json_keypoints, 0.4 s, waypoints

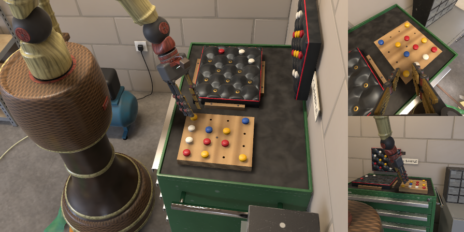R 594 -133 57, 38 -30 -87, -61 -79 0, 36. Camera 770 -910 899, -20 64 -74, 98 18 -11
{"arm": {"points": [548.6, -96.9, 162.2, 611.7, -110.7, 57.3, 577.2, -154.9, 57.4]}}

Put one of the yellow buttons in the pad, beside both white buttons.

{"arm": {"points": [547.2, -94.8, 131.4, 610.3, -108.7, 26.5, 575.8, -152.8, 26.6]}}
